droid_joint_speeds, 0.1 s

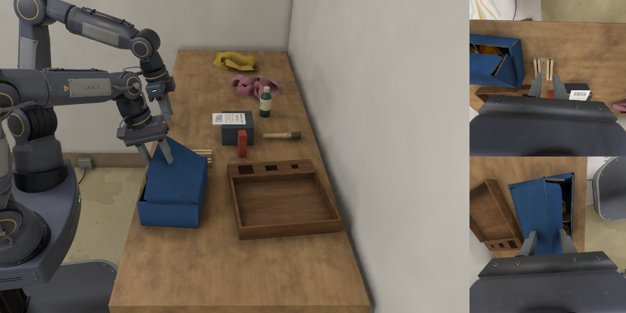R joints -30 20 6 102 -37 62 -24, 443 -66 144, 30 -7 -95, -92 24 -31, 46. L joints -34 18 -19 94 -15 64 8, 475 144 166, 20 -5 -98, 22 98 0, 22. Torso joints 389. Base. Camera 483 -943 772, 15 80 -58, 99 -17 2

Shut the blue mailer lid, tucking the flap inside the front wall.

[-0.07, -0.03, -0.03, 0.13, -0.15, -0.12, 0.15, 0.59, 0.00, 0.00, 0.00, 0.00, 0.00, 0.00, 0.00, 0.80, 0.000, 0.000, 0.000, 0.00]
